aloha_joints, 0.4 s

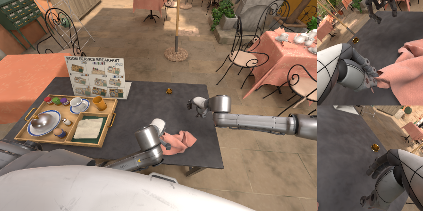R joints 58 50 -94 110 23 -39 63, 578 -92 927, 0 0 -100, 75 66 -1, 51, tips 13 17 134, 26 84 135, 7 85 135, -11 44 71. L joints -1 19 -57 131 -20 -91 49, 385 76 934, 1 1 -100, -99 10 0, 0, tips 17 -43 135, 27 -56 136, 6 -53 136, -11 -46 60. Torso joints 886. Base. Head 14 54. Camera 125 17 1574, 56 14 -81, 25 -97 0
[-0.020, 0.332, -0.991, 2.284, -0.357, -1.590, 0.859, 0.00, 0.017, -0.043, 0.135, 0.027, -0.056, 0.136, 0.006, -0.053, 0.136, -0.011, -0.046, 0.060, 1.012, 0.868, -1.644, 1.915, 0.402, -0.678, 1.098, 0.50, 0.013, 0.017, 0.134, 0.026, 0.084, 0.135, 0.007, 0.085, 0.135, -0.011, 0.044, 0.071, 0.886, 0.000, 0.000, 0.000, 0.251, 0.949]

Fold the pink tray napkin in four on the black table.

[0.067, 0.497, -0.895, 2.385, -0.042, -1.495, 0.673, 0.00, 0.021, -0.072, 0.122, 0.022, -0.042, 0.130, 0.005, -0.039, 0.128, -0.011, -0.046, 0.060, 1.012, 0.868, -1.644, 1.915, 0.402, -0.678, 1.099, 0.50, 0.013, 0.017, 0.134, 0.026, 0.085, 0.135, 0.007, 0.085, 0.135, -0.011, 0.044, 0.070, 0.886, 0.000, 0.000, 0.000, 0.250, 0.949]
